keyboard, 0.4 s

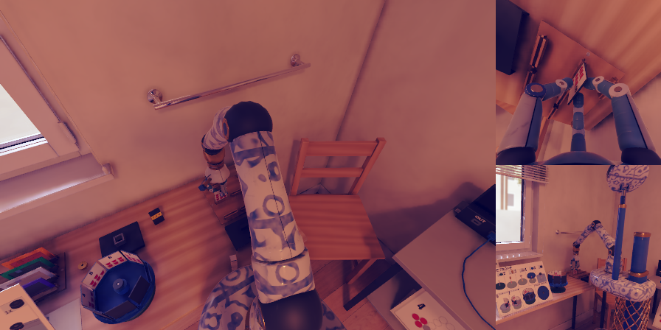R -113 740 571, 1 100 0, -51 1 86, 20, tips 0 -18 147, 15 9 146, -15 9 146. Base. Head -29 46. Camera 1549, 0 72 69, 100 0 0

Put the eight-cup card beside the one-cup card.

> x14 thumb 0 7 0 index -5 -3 1 middle 5 -4 0
